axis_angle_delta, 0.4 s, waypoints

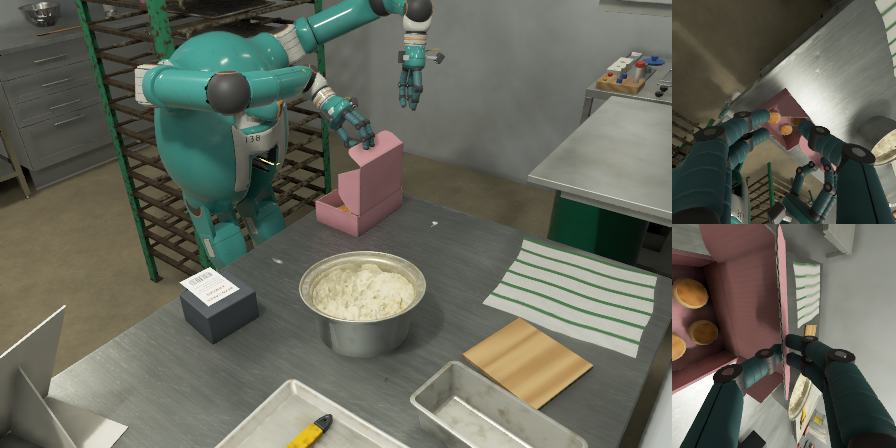R 489 35 225, 80 1 -60, 60 1 80, 0, tips 0 -6 145, 12 8 146, -12 8 146. L 498 223 283, 8 -21 -98, 77 -60 19, 31, tips 0 25 146, 12 -24 147, -12 -24 147. Base. Camera 1285 -976 790, -57 63 -53, 76 65 -4

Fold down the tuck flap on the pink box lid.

right position: -1.7 0.0 -1.6; rotation: -0.07 1.00 0.00 3.9; gripper: 0.0; thumb: 0.0 0.0 0.0; index: 0.0 0.1 0.0; middle: 0.0 0.1 0.0
left position: 0.0 0.0 0.1; gripper: 3.1; thumb: 0.0 0.0 0.0; index: 0.0 0.1 0.0; middle: 0.0 0.0 0.0
base: 0.0 0.0 0.0
